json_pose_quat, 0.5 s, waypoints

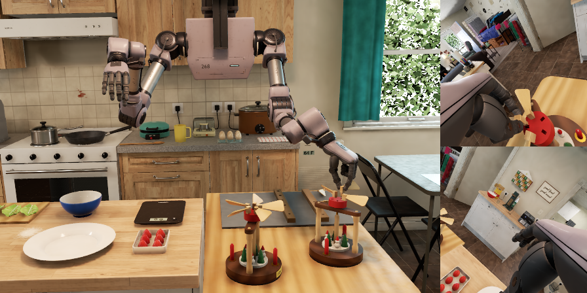R 549 -320 1351, 25 4 -97, 95 16 26, 96, tips 15 -12 123, 26 105 124, 5 106 125, -16 106 122, -40 102 103. L 661 358 1085, 7 1 -100, -54 -84 -4, 0, tips 15 -37 124, 21 -55 126, 5 -45 63, -12 -43 55, -28 -40 51. Base. Camera 1889 -34 1485, -98 1 -21, 2 100 -2
{"right": {"position": [0.549, -0.320, 1.351], "rotation": [0.083, 0.639, 0.759, 0.099], "gripper": 0.096, "thumb": [0.015, -0.012, 0.123], "index": [0.026, 0.105, 0.124], "middle": [0.005, 0.106, 0.125], "ring": [-0.016, 0.106, 0.122], "little": [-0.040, 0.102, 0.103]}, "left": {"position": [0.661, 0.358, 1.085], "rotation": [0.013, -0.959, 0.282, -0.031], "gripper": 0.000, "thumb": [0.015, -0.037, 0.124], "index": [0.021, -0.055, 0.126], "middle": [0.005, -0.045, 0.063], "ring": [-0.012, -0.043, 0.055], "little": [-0.028, -0.040, 0.051]}, "base": [0.000, 0.000, 0.000]}

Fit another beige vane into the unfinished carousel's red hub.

{"left": {"position": [0.658, 0.359, 1.080], "rotation": [0.008, -0.954, 0.299, -0.028], "gripper": 0.001, "thumb": [0.019, -0.050, 0.120], "index": [0.020, -0.041, 0.120], "ring": [-0.012, -0.042, 0.056], "little": [-0.027, -0.039, 0.051]}}
